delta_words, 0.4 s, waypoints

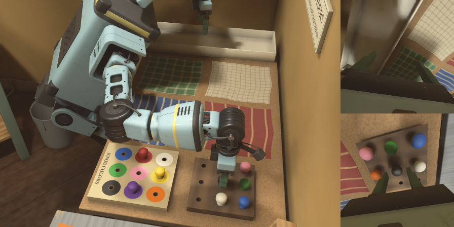R 151 860 670, 0 100 2, -17 2 -98, 50. L 129 768 1393, 0 100 0, 13 0 -99, 110. Base. Camera 1730, -1 67 74, 100 1 0

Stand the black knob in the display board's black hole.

R down 27 tipaway 0 L right 0 B499500500
